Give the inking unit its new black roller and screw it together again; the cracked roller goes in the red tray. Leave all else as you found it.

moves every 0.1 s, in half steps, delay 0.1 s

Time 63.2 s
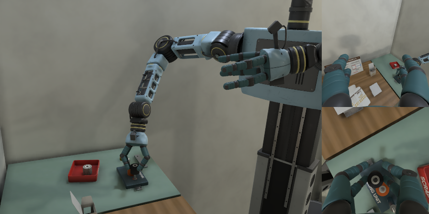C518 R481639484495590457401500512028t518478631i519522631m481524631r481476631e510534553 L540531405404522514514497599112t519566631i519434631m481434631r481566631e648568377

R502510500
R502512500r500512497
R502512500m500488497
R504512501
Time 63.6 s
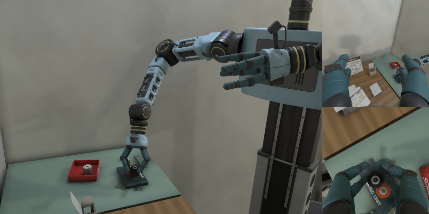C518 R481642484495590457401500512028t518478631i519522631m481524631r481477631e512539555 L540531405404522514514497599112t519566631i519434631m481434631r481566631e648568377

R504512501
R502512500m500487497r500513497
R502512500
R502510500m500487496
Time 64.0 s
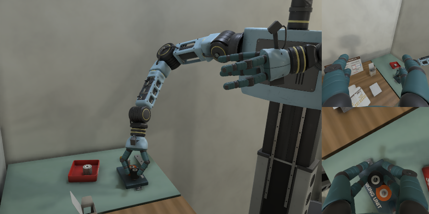C518 R481644484495590457401500512028t518478631i519522631m481524631r481477631e514542555 L540531405404522514514497599112t519566631i519434631m481434631r481566631e648568377

R504510501
Rm500486496
R504504501r500514496
hold
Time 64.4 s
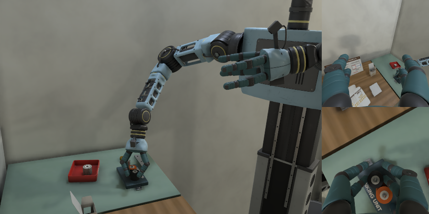C518 R481646484495590457401500512028t518478631i519522631m481523631r481477632e515545555 L540531405404522514514497599112t519566631i519434631m481434631r481566631e648568377

Rm500486496
Rr500514496
Rt500495500i500505500m500491496r500509496
R502502500t500487500i500513500m500500498r500500498
R502500500m500502498r500497498
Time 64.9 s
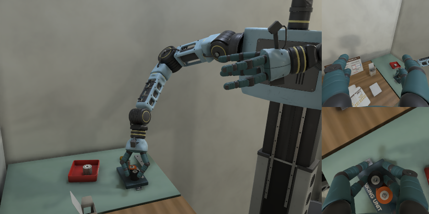C518 R481646483495590457401500512032t518476631i519524631m481524631r481477631e515545555 L540531405404522514514497599112t519566631i519434631m481434631r481566631e648568377

Rm500504499r500495499
Rm500505500r500494500
R504492501m500507501r500493501
R504484501m500507501r500493501
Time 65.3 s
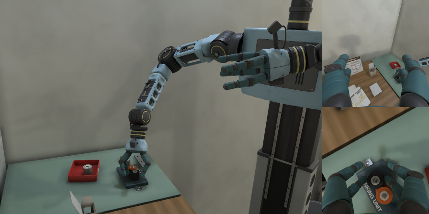C518 R481646483495590457401500512052t518465631i519534631m481528630r481472630e515545555 L540531405404522514514497599112t519566631i519434631m481434631r481566631e648568377

R502470502i500501500m500506501r500494501
R502458500
R502456500
R504462499
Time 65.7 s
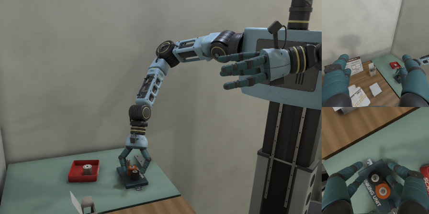C518 R481641484494590457401500512053t518465631i519535631m481534631r481466631e513539555 L540531405404522514514497599112t519566631i519434631m481434631r481566631e648568377

R504474499
hold
hold
hold
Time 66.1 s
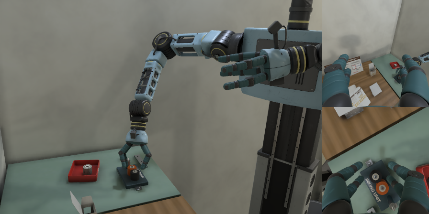C518 R481637483495590457401500512053t518465631i519535631m481534631r481465631e508530552 L540531405404522514514497599112t519566631i519434631m481434631r481566631e648568377

R504492513502496500500t500505500i500495500m500495500r500505500
R502486529508490502500t500512500i500488500m500488500r500512500
R503486556516482503500t500512500i500488500m500488500r500512500
R504492582522476502500t500512500i500488500m500488500r500512500
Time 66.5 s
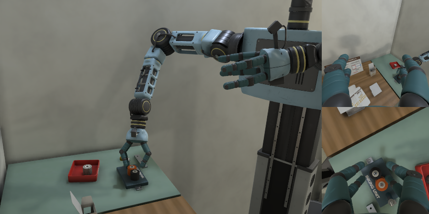C518 R481636486496591459400499509040t518472631i519529631m481528631r481471631e507526550 L540531405404522514514497599112t519566631i519434631m481434631r481566631e648568377

R505500607528468504500t500502500i500497500m500498500r500503500
R506510626534462505500t500504499i500493498m500493498r500507498
R506526634536460505500t500504500i500496500m500496500r500504500
R508542636538460505500i500496500r500504500
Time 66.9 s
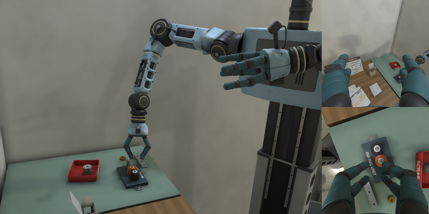C518 R482637505500597475401497489025t518479631i519521630m481521630r481479630e506517547 L540531405404522514514497599112t519566631i519434631m481434631r481566631e648568377

R508552626536462505500i500497501m500497501r500503501
R506556611532466504500t500503499i500495499m500495499r500505499
R505546587524474503500t500508497i500487496m500487496r500513496
R506534560518482504500t500502499i500496499m500496499r500504499
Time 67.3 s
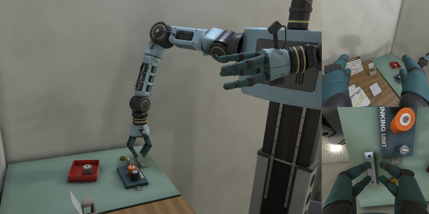C518 R483646526501600494406499467016t518484630i519516631m481516631r481484631e506519548 L540531405404522514514497599112t519566631i519434631m481434631r481566631e648568377

R506518534512490502500t500498501i500502501m500502501r500498501
R503508515m500506502
hold
hold
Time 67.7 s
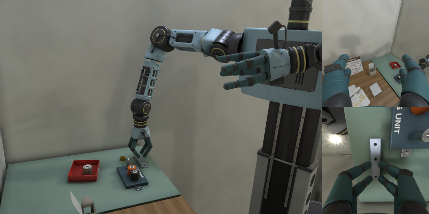C518 R483649532500600500408500461014t518484631i519514630m481514630r481485630e506523549 L540531405404522514514497599112t519566631i519434631m481434631r481566631e648568377

hold
R502502500500498500500
R502508500
R502516500
R502522498
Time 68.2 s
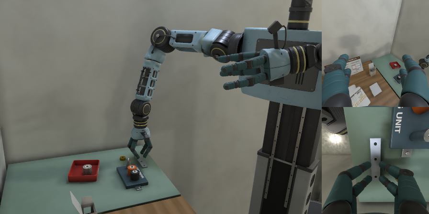C518 R483650532500600500408500461016t518484631i519516631m481516631r481484631e507524550 L540531405404522514514497599112t519566631i519434631m481434631r481566631e648568377

R504522501
R504516501
R504508501
hold
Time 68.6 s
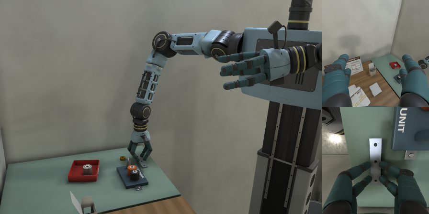C518 R483654532500600500408500460016t518484631i519515631m481516631r481484631e509529552 L540531405404522514514497599112t519566631i519434631m481434631r481566631e648568377

hold
Ri500501501m500501501
hold
Ri500497501m500497501
Ri500496500m500498500
Ri500495500m500501500
Rt500503499i500495498m500495498r500506498
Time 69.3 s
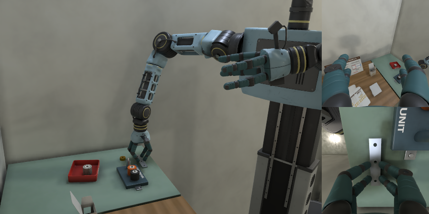C518 R483654532500600500408500460015t518483631i519514631m481515631r481484631e509530552 L540531405404522514514497599112t519566631i519434631m481434631r481566631e648568377

Rt500506498i500493497m500491497r500509497
hold
Ri500493498r500507498
R504502503t500503499i500493497m500493497r500507498
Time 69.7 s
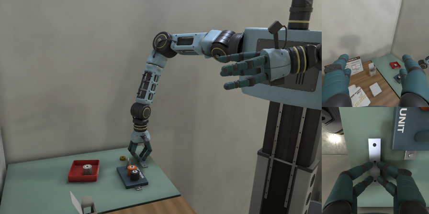C518 R483654532500600500408500460007t518488629i519511630m481511630r481488629e509529552 L540531405404522514514497599112t519566631i519434631m481434631r481566631e648568377

R502498500i500491497m500491497r500508497
R500482492t500504498i500490496m500490496r500509496
R498462479t500505498i500489495m500489495r500511496
R493438456t500506498i500488495m500488495r500512495e473438462
R489424433t500507497i500487494m500487494r500513494
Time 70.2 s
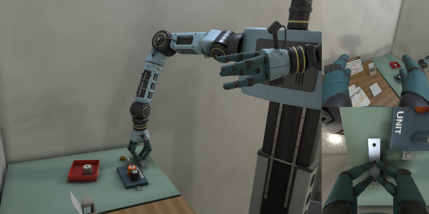C518 R483651531500600500408500460007t518487629i519510630m481511630r481488630e508527551 L540531405404523514514497599112t519566631i519434631m481434631r481566631e648568377

R485424411t500508497i500486493m500486493r500515493
R483432401498500500500t500509497i500485493m500485493r500516493
R481452398t500510496i500483492m500483492r500517492
R482472405t500511495i500482491m500482491r500518491e500540508
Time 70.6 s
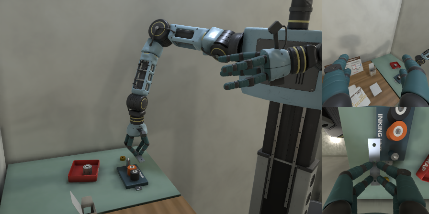C518 R480639517500600500408500460007t518487630i519510630m481510630r481487630e504517545 L540531405404522514514497599112t519566631i519434631m481434631r481566631e648568377

R485488424i500481490m500481490r500520490e502554511 Le496502501
R487494444500502500500t500512494i500480489m500480489
R493500466t500513494i500479488m500479488r500522489
R498502481t500514494i500478488m500478488r500523488
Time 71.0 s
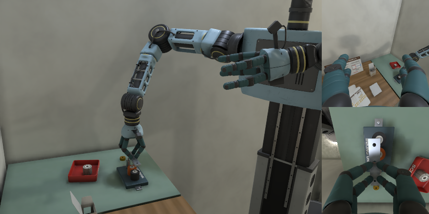C518 R476636503500600500408501461007t518487630i519510630m481510630r481487630e504523545 L540531405404523514514497599112t519566631i519434631m481434631r481566631e647568377

Rt500515493i500477487m500477487r500524487
R502500498i500475486m500475486r500525486
R504500501t500516492i500474485m500474485r500526485
Rt500517492i500473484m500473484r500527485
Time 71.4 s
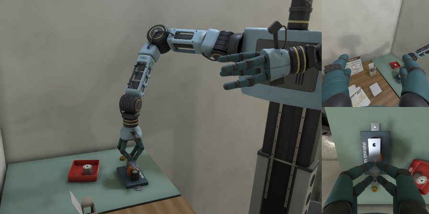C518 R476636500500600500408500461007t518487630i519510630m481510630r481488630e502523543 L540531405404522514514497599112t519566631i519434631m481434631r481566631e647568377

hold
hold
R500500500
R498504500
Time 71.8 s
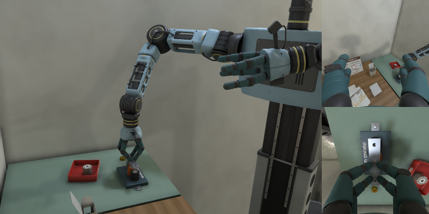C518 R476637500500600500408500461007t518487630i519510630m481510630r481488630e502523542 L540531405404522514514497599112t519566631i519434631m481434631r481566631e647568377

R498508500
R500508500
R502508500
R504508501
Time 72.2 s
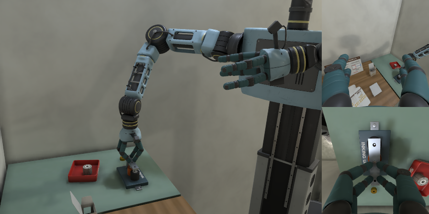C518 R475638500500600500408500461007t518487630i519510630m481510630r481488630e501523540 L540531405404522514514497599112t519566631i519434631m481434631r481566631e647568377

R504508501e490494478
R504508501e489490473
R502508500
R502508500
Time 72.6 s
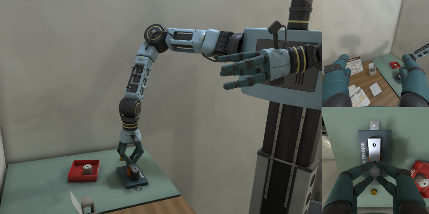C518 R475640500500600500408500461007t518487630i519510630m481510630r481488630e500522537 L540531405404522514514497599112t519566631i519434631m481434631r481566631e648568377

R502506500
R504498501
hold
R502498500
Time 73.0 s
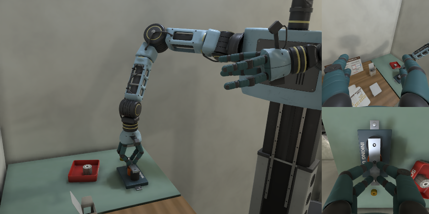C518 R475641501500600500408500461007t518487630i519510630m481510630r481488630e499522535 L540531405404522514514497599112t519566631i519434631m481434631r481566631e647568377

hold
hold
hold
R504496501
Rt500512494i500479488m500480488r500521488
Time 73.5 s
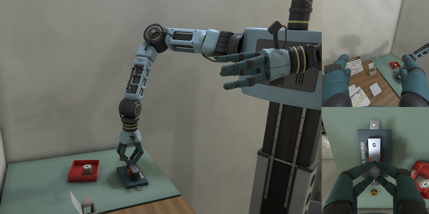C518 R475641501500600500408500461007t518487630i519510630m481510630r481488630e499522536 L540531405404522514514497599112t519566631i519434631m481434631r481566631e647568377

R502494500t500501499i500496497m500496497r500506497
R502492500t500490501i500511501m500511501r500491501
R502484502t500488501i500515501m500515501r500488501
R501476504500496500500t500488502i500516502m500516502r500486502
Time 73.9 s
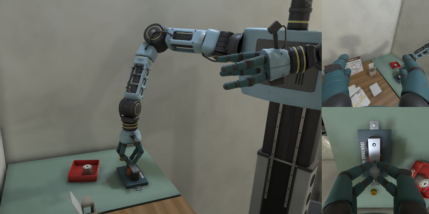C518 R475640500500600500408500461014t518483630i519513630m481513629r481486630e499522536 L540531405404522514514497599112t519566631i519434631m481434631r481566631e647568377

R493478517500480502500t500495501i500509501m500509501r500492501
R486484532500460502500m500503501
R474492550500436500500
R467496565500416500500e522518541 Le500502500
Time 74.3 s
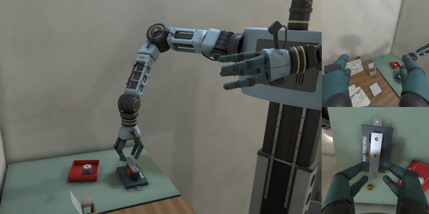C518 R473637504500600500415500448033t518475631i519525631m481525631r481475631e502522542 L540531405404522514514497599112t519566631i519434631m481434631r481566631e647568377

R461500572500404500500e520516531
R461506574500396502500e513516527
R462520576502394502500e527548536
R464534577502394502500e544586547
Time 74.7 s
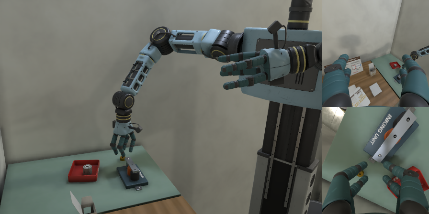C518 R466638516500600499457499410033t518475631i519525631m481525631r481475631e506525548 L540531405404522514514497599112t519566631i519434631m481434631r481566631e648568377

R469546573502398502500e549604542
R477552567502406502500
R486546550502424502500
R489534533502446502500
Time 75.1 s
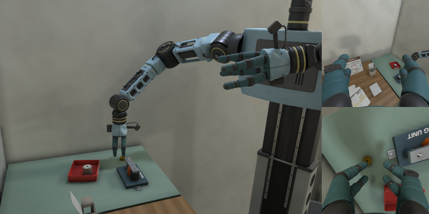C518 R460646529500600499514499401033t518475631i519525631m481525631r481475631e513540555 L540531405404522514514497599112t519566631i519434631m481434631r481566631e647568377

R495518517502470502500
R498506508
hold
hold
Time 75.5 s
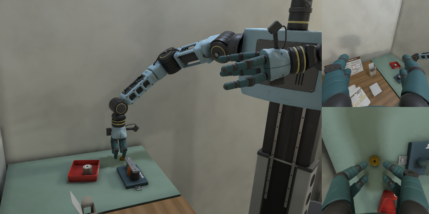C518 R459649532500600499532500405033t518475631i519525631m481525631r481475631e515546555 L540531405404522514514497599112t519566631i519434631m481434631r481566631e647568377

R502498500500500500500
hold
hold
R504502501
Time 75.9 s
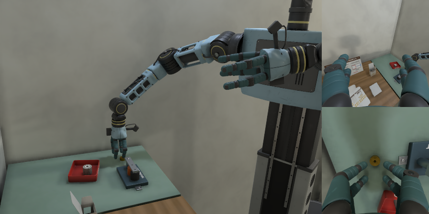C518 R459649532500600500532500405033t518475631i519525631m481525631r481475631e515547555 L540531405404522514514497599112t519566631i519434631m481434631r481566631e647568377

R504508501
R502518500
R502524500
R502522500
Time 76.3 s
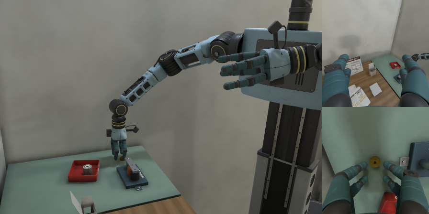C518 R459652532500600500532499405033t518475631i519525631m481525631r481475631e516549554 L540531405404522514514497599112t519566631i519434631m481434631r481566631e647568377

R502518500
hold
R504504499
hold
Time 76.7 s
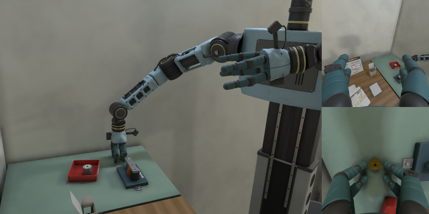C518 R459655532500600499532499405033t518475631i519525631m481525631r481475631e516553553 L540531405404522514514497599112t519566631i519434631m481434631r481566631e647568377

hold
R502498500
Rt500506500i500494500m500493500r500506500
Rt500512500i500488500m500488500r500512500
Rt500507500i500493500m500493500r500507500
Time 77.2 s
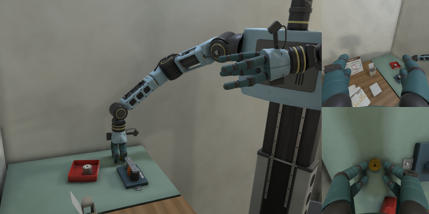C518 R459655532500600500532500405029t518478631i519523631m481522632r481477631e516553553 L540531405404522514514497599112t519566631i519434631m481434631r481566631e647568377

Rt500509497i500487496m500486495r500514496
Rt500514493i500476489m500478489r500521490
R502498500t500520490i500469483m500472484r500527485
R502494500500498500500t500519491m500480488r500520488
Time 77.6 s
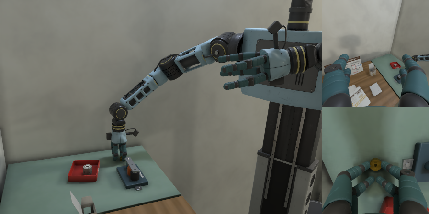C518 R459655532500600500532500405018t518483630i519518631m481506627r481494627e516553553 L540531405404522514514497599112t519566631i519434631m481434631r481566631e647569377

R505484495500490500500t500520491i500468483m500482489r500519489
R509468487502478500500m500482490r500518490
R513448474502458502500
R518432463500436500500
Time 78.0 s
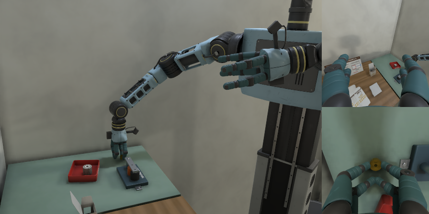C518 R460652531500600500540500408018t518484630i519518631m481505626r481494627e516551554 L540531405404522514514497599112t519566631i519434631m481434631r481566631e647568377

R526424450500412500500
R533428439500396498500e444370462
R542444435500386498500e452390454 Le500498500
R543462437500382498500e471430464
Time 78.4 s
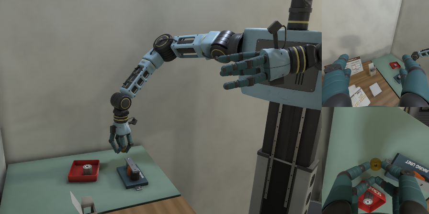C518 R463640522499600500581501441018t518484630i519518631m481504627r481494627e509532553 L540531405404522514514497599112t519566631i519434631m481434631r481566631e647568377

R544478443500380498500e489470485
R543488447500380498500
R542494453498384500500
R537496456498390500500e498508500
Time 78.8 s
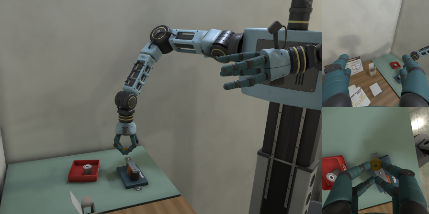C518 R470636511500600501600500509018t518484630i519518631m481504627r481494627e505524548 L540531405404522514514497599112t519566631i519434631m481434631r481566631e647568377

R534498464500404500500e496506497
R529498469500420500500e496506497
R520500480500444500500e498508498 Le498500502
R513502488500466500500e496508499
